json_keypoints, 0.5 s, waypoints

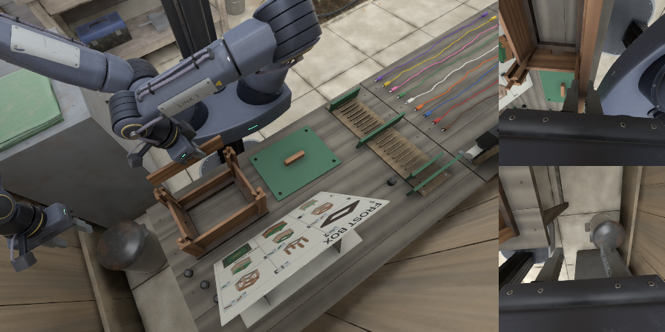R 340 -501 200, 0 0 -100, 17 -99 0, 56. L 275 -132 244, -6 34 -94, -99 -17 0, 8. Base. Camera 646 -93 777, -46 11 -88, 39 92 -9
{"right": {"points": [340.5, -500.6, 320.2, 334.0, -463.0, 200.2, 347.0, -538.2, 200.2]}, "left": {"points": [282.1, -172.8, 356.3, 260.5, -134.2, 243.8, 288.6, -129.4, 243.7]}, "base": [0.0, 0.0, 0.000]}

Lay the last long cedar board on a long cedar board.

{"right": {"points": [340.5, -500.2, 320.3, 334.0, -462.7, 200.3, 347.0, -537.9, 200.4]}, "left": {"points": [282.2, -173.3, 347.4, 264.7, -134.9, 234.6, 284.9, -131.4, 234.5]}, "base": [-0.2, 0.0, 0.000]}
